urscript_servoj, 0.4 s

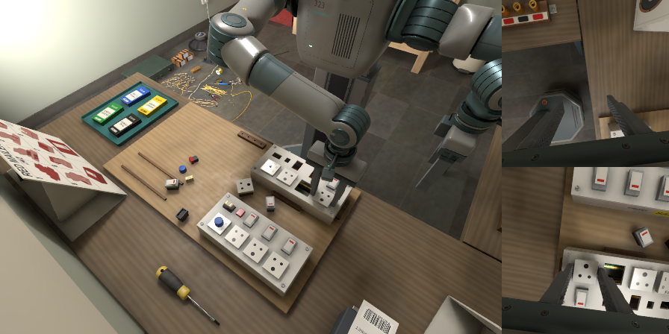R joints 95 -13 -103 78 -83 77 90, 517 225 77, 1 0 -100, 0 -100 0, 53. L joints 129 85 -120 139 98 -93 -37, 363 417 167, 0 0 -100, 100 0 0, 90. Torso joints 710. Base. Camera 950 320 727, -48 -39 -79, -60 80 -3
servoj([1.6639, -0.2347, -1.7921, 1.3606, -1.4415, 1.3465, 1.5743]) # right
rq_move(150) # right
servoj([2.2503, 1.4794, -2.0977, 2.4194, 1.7187, -1.6273, -0.6410]) # left
rq_move(76) # left
set_torso([0.710])
set_base([0.000, 0.000, 0.0000])

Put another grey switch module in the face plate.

servoj([1.6685, -0.2380, -1.7857, 1.3507, -1.4263, 1.3620, 1.5650]) # right
rq_move(133) # right
servoj([2.2502, 1.4799, -2.0980, 2.4211, 1.7178, -1.6268, -0.6397]) # left
set_base([0.000, 0.000, -0.0002])
